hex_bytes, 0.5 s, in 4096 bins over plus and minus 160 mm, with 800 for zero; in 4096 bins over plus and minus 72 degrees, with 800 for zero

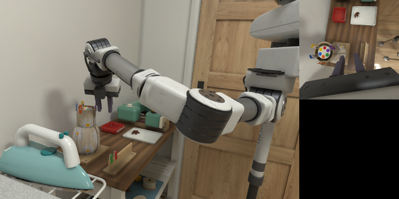R -148 196 708, 0 90 44, 100 1 -4, 28. Camera 401, 2 21 98, 100 -7 0

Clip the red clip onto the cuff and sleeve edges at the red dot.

3F7A75B497337D69A2BFD
